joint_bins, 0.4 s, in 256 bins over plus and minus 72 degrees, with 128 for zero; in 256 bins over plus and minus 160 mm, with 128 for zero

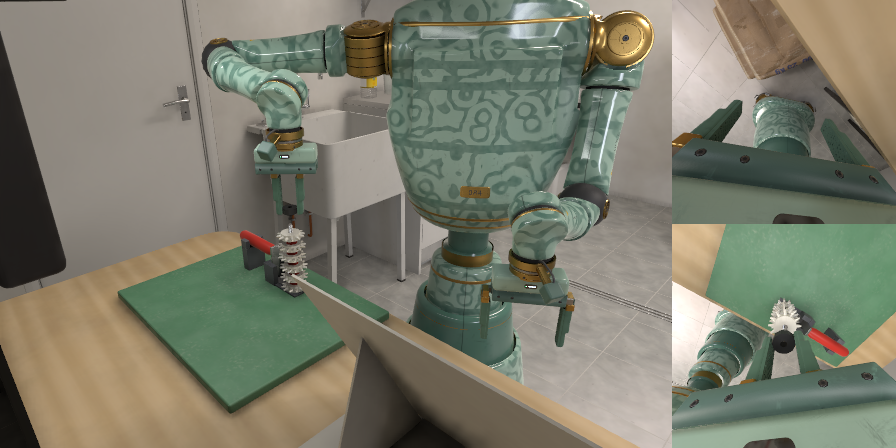R joints 80 84 -88 135 110 -99 -109, 311 -348 201, 0 -1 -100, 18 -98 1, 29. L joints 19 -4 -26 94 56 -140 80, 403 81 30, 0 0 -100, 0 -100 0, 110. Torso joints 388. Camera 1134 -51 538, -89 -22 -40, -23 97 -4

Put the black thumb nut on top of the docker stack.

124 127 126 126 121 134 125 54 128 128 128 128 128 128 128 255 128
